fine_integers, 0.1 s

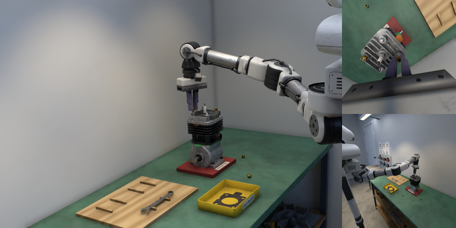R 839 -252 261, 0 0 -100, 48 88 0, 12. Base. Camera -61 1241 680, 54 -80 -25, -84 -55 -6
83874,-25243,26101,-7821,-30424,-17,1205,0,0,0

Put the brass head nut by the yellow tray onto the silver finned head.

83868,-25248,25570,-7826,-30432,-25,0,0,-1,-1
